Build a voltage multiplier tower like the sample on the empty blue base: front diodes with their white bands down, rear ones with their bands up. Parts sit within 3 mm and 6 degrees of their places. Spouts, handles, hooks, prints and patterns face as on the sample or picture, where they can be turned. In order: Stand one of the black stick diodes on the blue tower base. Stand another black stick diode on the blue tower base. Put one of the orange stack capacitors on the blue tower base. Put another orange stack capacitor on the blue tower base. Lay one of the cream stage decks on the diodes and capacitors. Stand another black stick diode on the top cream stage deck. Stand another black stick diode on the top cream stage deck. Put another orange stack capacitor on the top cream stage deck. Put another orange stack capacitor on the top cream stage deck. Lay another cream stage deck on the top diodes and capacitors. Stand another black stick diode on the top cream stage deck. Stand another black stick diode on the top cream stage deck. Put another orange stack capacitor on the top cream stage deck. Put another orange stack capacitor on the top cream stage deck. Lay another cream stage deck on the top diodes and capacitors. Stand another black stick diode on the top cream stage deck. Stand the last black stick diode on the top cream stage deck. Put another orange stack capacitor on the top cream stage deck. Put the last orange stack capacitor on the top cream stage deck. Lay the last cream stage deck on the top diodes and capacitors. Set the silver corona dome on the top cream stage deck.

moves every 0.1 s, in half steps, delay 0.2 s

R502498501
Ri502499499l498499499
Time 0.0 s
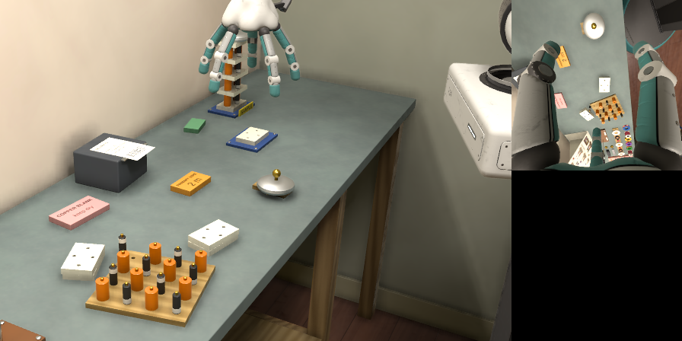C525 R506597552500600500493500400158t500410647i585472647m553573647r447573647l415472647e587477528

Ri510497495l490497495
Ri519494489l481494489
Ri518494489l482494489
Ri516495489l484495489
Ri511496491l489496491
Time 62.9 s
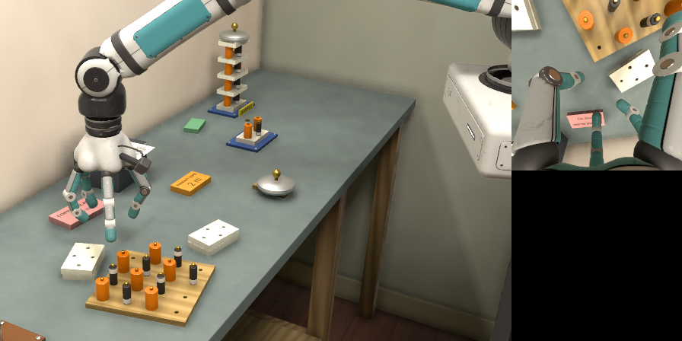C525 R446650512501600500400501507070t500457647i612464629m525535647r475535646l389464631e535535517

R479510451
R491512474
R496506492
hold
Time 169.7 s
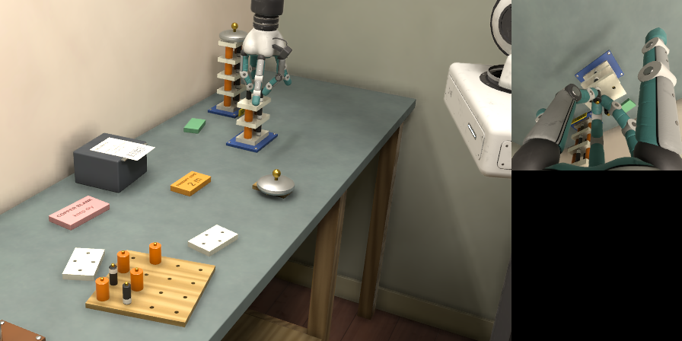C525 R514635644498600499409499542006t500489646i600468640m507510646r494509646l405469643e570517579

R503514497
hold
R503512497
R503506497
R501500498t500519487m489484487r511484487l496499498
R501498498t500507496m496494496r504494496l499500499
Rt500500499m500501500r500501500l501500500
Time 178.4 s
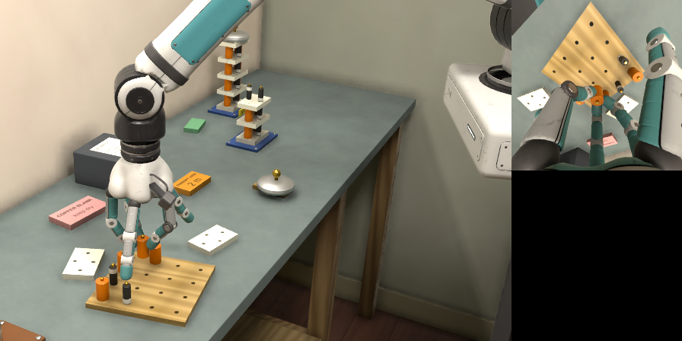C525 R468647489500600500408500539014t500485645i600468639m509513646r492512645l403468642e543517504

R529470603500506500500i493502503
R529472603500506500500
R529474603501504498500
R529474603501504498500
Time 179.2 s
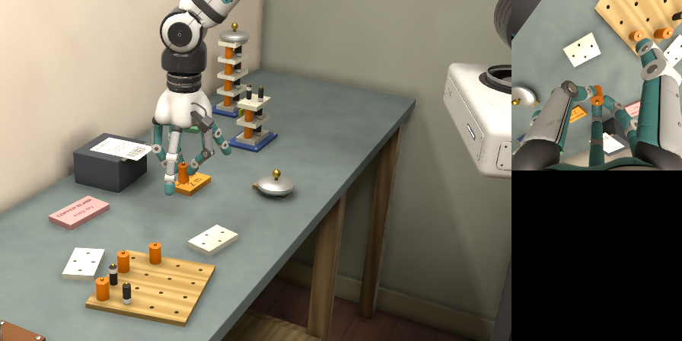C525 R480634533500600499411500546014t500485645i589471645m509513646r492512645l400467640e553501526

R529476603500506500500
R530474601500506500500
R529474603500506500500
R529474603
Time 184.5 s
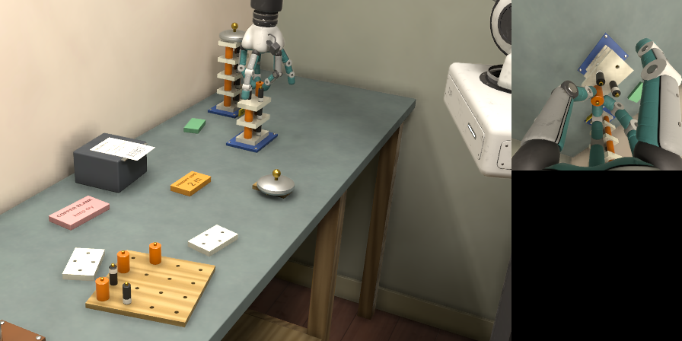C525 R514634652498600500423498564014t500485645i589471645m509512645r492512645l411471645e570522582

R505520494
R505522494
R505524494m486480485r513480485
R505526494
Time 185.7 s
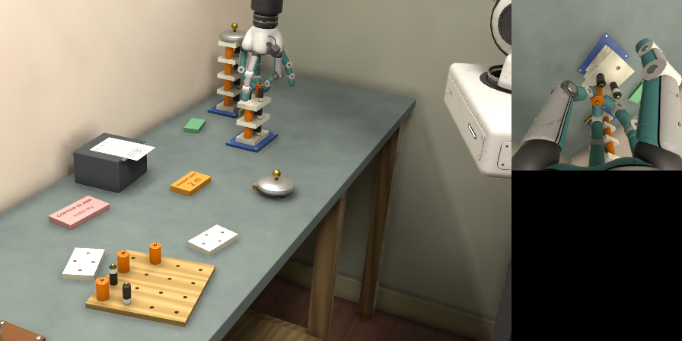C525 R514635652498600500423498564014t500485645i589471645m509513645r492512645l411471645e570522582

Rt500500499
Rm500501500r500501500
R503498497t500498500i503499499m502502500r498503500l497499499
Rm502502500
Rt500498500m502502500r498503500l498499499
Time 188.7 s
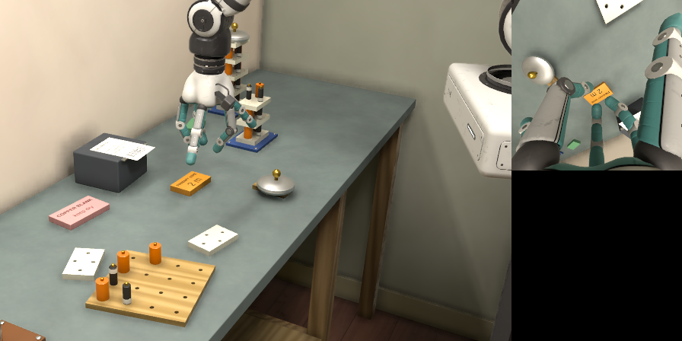C525 R487637559499600500412499548028t500478647i611464631m513518646r487518646l387463629e556501538

R474516397499494502500
R471514397499494502500
R474516397498494499500
R473516399498494499500
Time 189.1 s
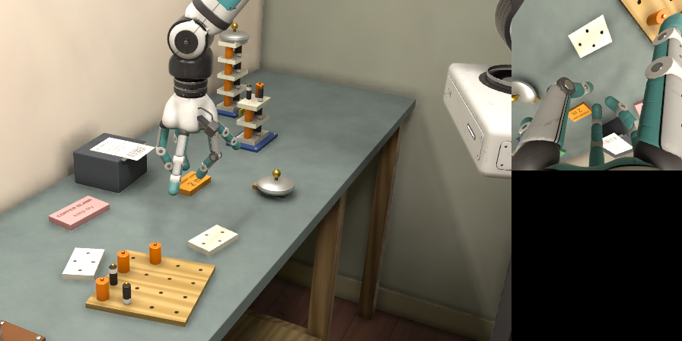C525 R480640536499600501410499544028t500478647i611464631m513518646r487518646l387463629e551504527

R473518399499494502500
R475516406499494502500
R480518418499494502500
R487518444
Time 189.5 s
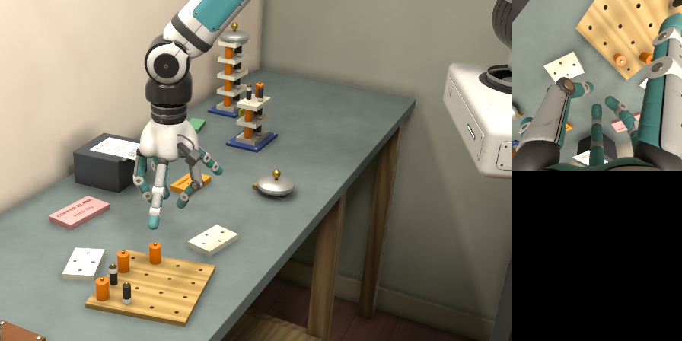C525 R473644513500600500408500540028t500478647i611464631m513518646r487518646l387463629e546510516

R493516471500498500500
R498508490
hold
hold
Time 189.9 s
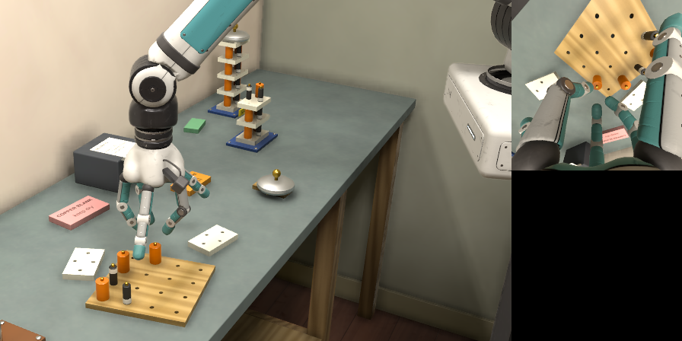C525 R470649500500600501407500537028t500478647i611464631m513518646r487518646l387463629e543515509

hold
hold
R502498504
R502498507
hold
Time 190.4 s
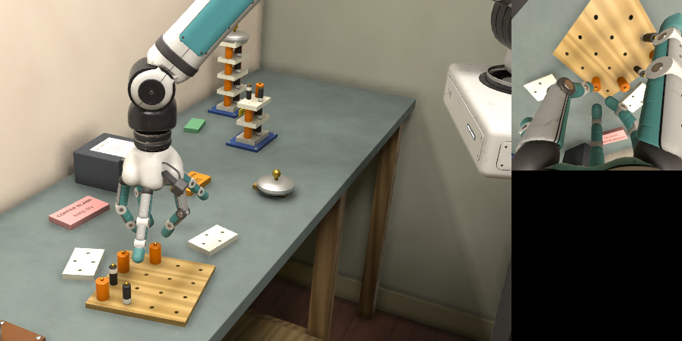C525 R470649500500600501407500537028t500478647i611464631m513518646r487518646l387463629e543516509

hold
R502498501
hold
R502504501
R503514503
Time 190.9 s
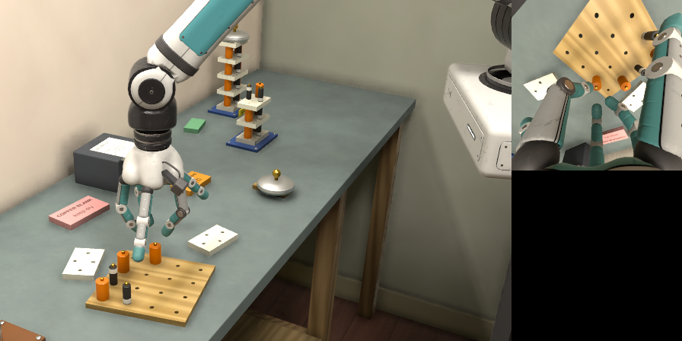C525 R470649500500600501407500537028t500478647i611464631m513518646r487518646l387463629e543516509

R503526503
R502534501
R502536501
R502528501
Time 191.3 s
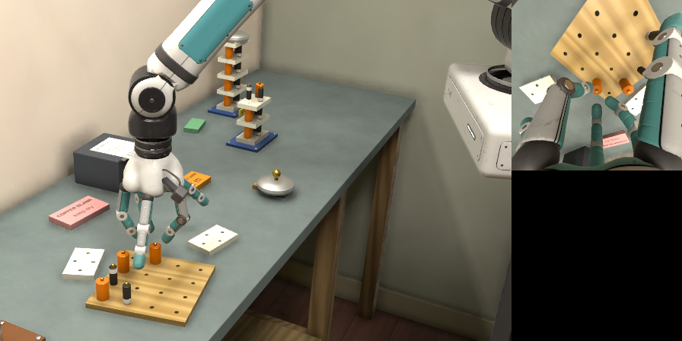C525 R470653500500600501407500537028t500478647i611464631m513518646r487518646l387463629e542518509

R502516501
R502506501499500502500
hold
hold
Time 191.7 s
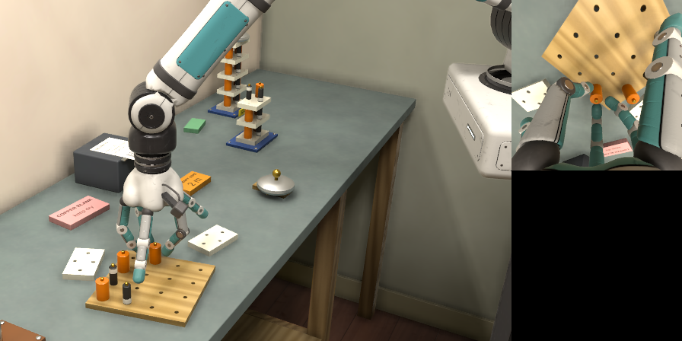C525 R469659500500600501407500537028t500478647i611464631m513518646r487518646l387463629e540522509

Rt500504499i501499498m498498500r501498500
Rt500506499m496495500r502497500
Rt500505500m497496500
Rt500504500i503499497m497496500r503497500
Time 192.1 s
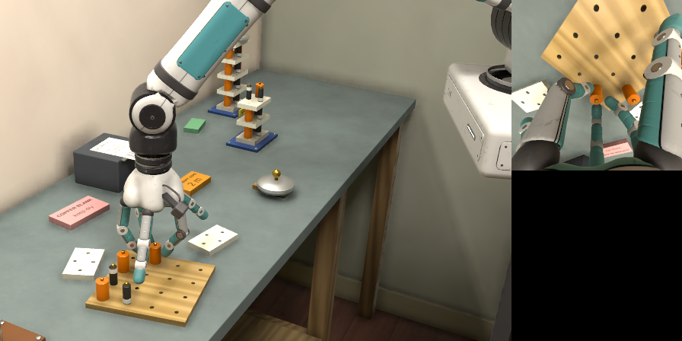C525 R470659500500600500407500537025t500480646i610464631m512517646r488517646l387463629e540523509

Rm497496500r503497500
Rt500499500m500499500r503496500
Rt500505497m498496497r502497498l501500501
Rt500516491i501500499m492489492r507491493l504502504
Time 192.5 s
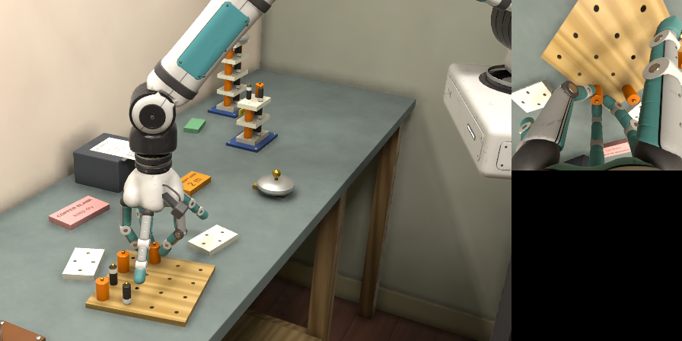C525 R470659500500600500407500537018t500483647i609464632m510514647r490514647l387463629e540523509

Rt500523486i497501502m488485489r510486489l506502505
Rt500518490i495502505m491488492r508488492l506502505
R503490503t500517490i495502504m491487491l506502505
R503476503i496502503l506502505
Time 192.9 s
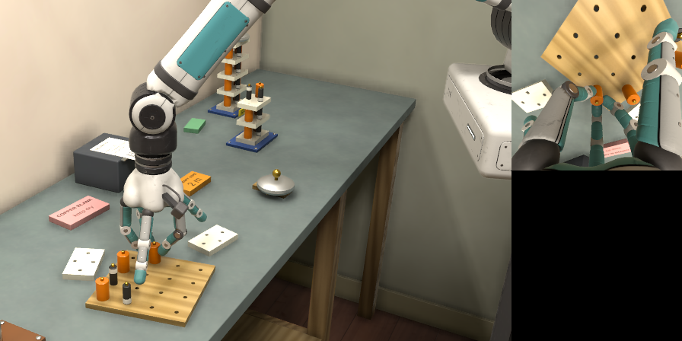C525 R470659500500600500407500537015t500485646i606465635m509513646r491513646l392465633e540523509

R504462514t500516490i496501503l506502505
R512458536500498500500i496501503m491488492l506502504
R518460562498496499500
R523462585498496499500i499500500
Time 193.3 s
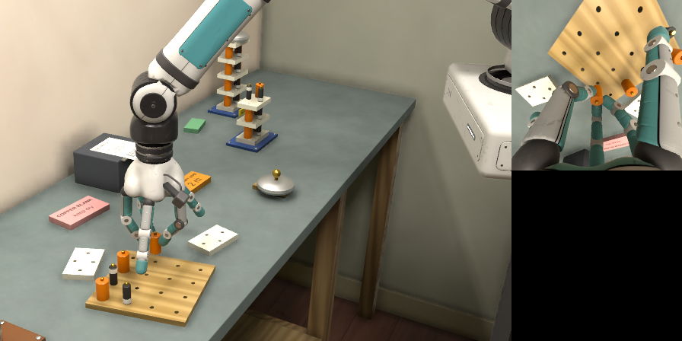C525 R470654502499600500407499537015t500485646i601467639m509513646r491513646l398467638e541519510

R527466598500496500500m492488492l504501502
R529470603500496500500i501500499l505502503
R529474603500496500500
R529476605501496498500l505501502
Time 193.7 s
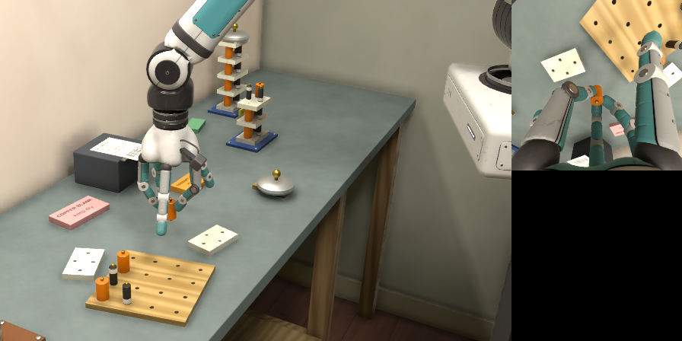C525 R475646521500600499406500534015t500485646i596468642m509513646r491513646l403469641e546511519

R529476605501496498500
R529476603500496500500l503501501
R529476603502496501500l502501501
R529476605503496500500
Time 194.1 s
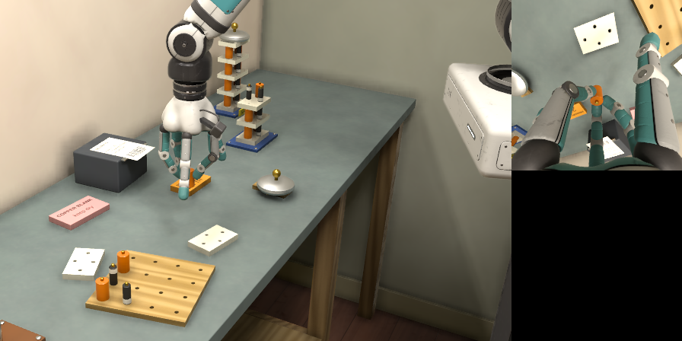C525 R481641543500600499405500531015t500485646i595469643m509513646r491513646l409470644e550505530

R529476605501494498500
R528476604
R529476603500496500500
R530478601500496500500
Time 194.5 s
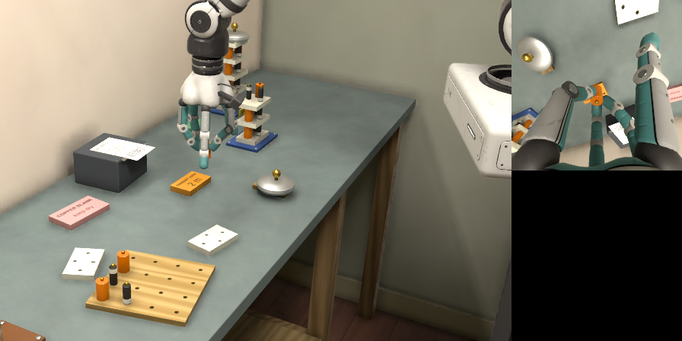C525 R487637566500600500404500528015t500485646i595469643m509513646r491513646l411471645e555502540

R529476603500496500500
R529476603502496501500
R529476603503496500500
R527476601501496498500t500517490m491487491r509487491
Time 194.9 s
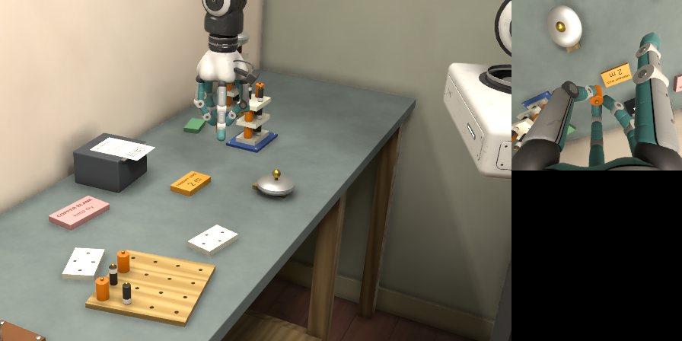C525 R494632588500600499403500525015t500485646i595469643m509513646r491513646l411471645e560502551

R527478601500496500500
R529478603500496500500
R530480604503496500500
R529486603503496500500
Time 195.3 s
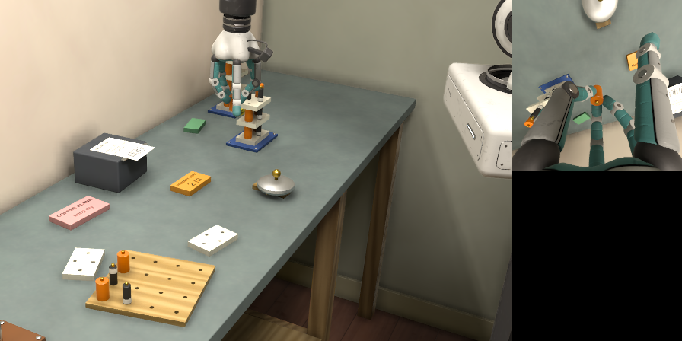C525 R500627611500600499402500522015t500485646i595469643m509513646r491513646l411471645e565503560

R528494597500496500500
R526508587500496500500
R520518566
R512524536502498501500t500518489m491486491r509487490
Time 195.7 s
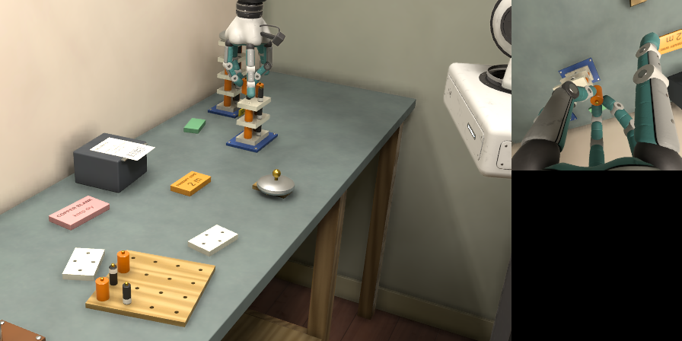C525 R506625633500600499402500518015t500485646i595469643m509513646r491513646l411471645e568509570

R505522512t500519488m490486490r510486490
hold
hold
Rm490485490
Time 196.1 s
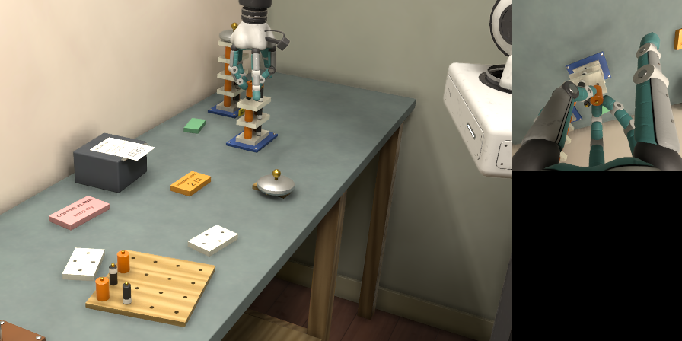C525 R508630640500600499401500517014t500485646i595469643m509513646r491513646l411471645e568515576

hold
R501498498
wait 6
R502496494
hold
hold
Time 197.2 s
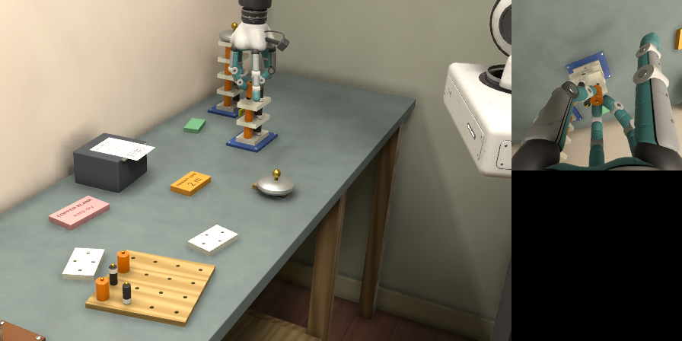C525 R508630640500600500401500517014t500485646i595469643m509512646r491513646l411471645e568516576

hold
R501504496
R501508493500500503500
R502510494
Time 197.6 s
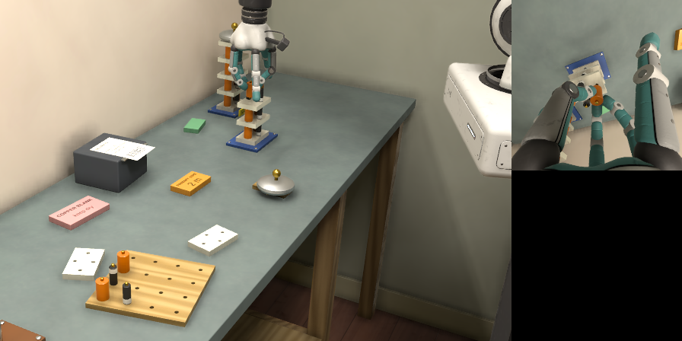C525 R508630640500600500401500517014t500485646i595469643m509512646r491513646l411471645e568515576

R503508497
R501508498
R501506498
R501506498
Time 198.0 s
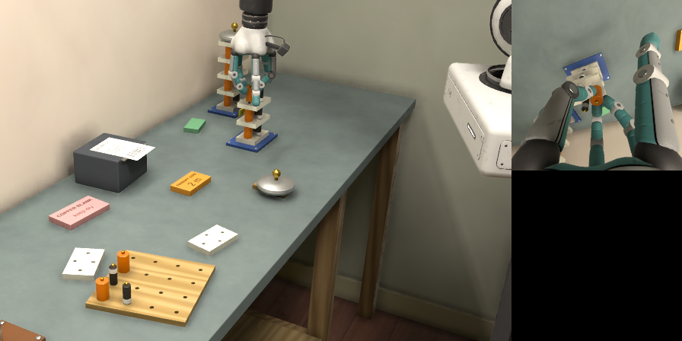C525 R508633639498600500401498517014t500485646i595469643m509512646r491513646l411471645e568516576

R503508497t500520487m489485489r510485489
R503510497t500522485m488484487r511483487
R504512495
R504516495t500523485m488483488
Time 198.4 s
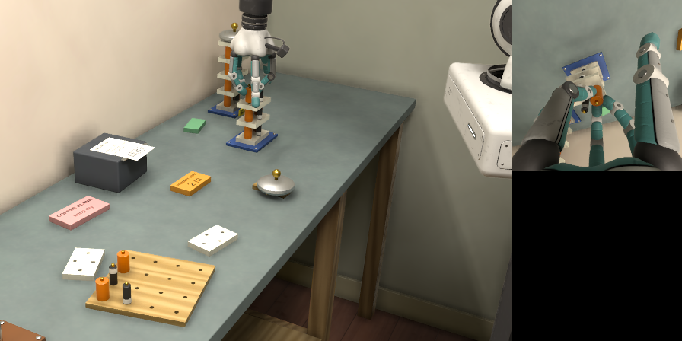C525 R508634639498600500402498517014t500485646i595469643m509512646r491513646l411471645e567516576

R505518497t500523484m488482487r512482486
R505522497t500524483m488481486r513481485
R504524495t500525482m487481485
R505528494m486480485r514481485
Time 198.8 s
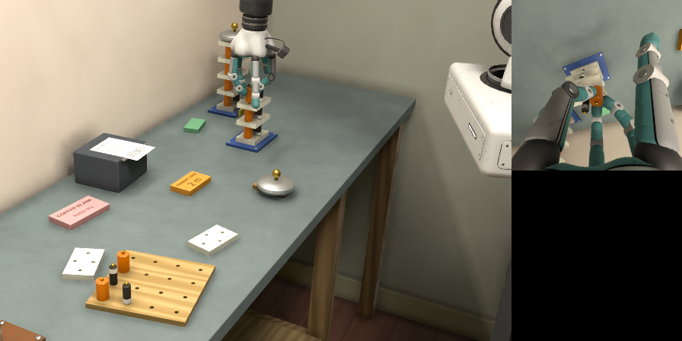C525 R508634639498600500401498517014t500486645i595469643m508512645r491513645l411471645e567517576

R505530494t500525482
R505532494
R506536492498500499500t500525482
hold
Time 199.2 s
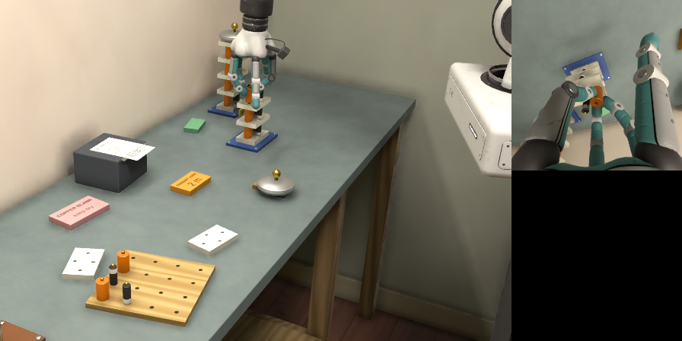C525 R508634639497600501402497517014t500486645i595469643m508513645r491513645l411471645e567517576

hold
hold
R504526493
R504518493
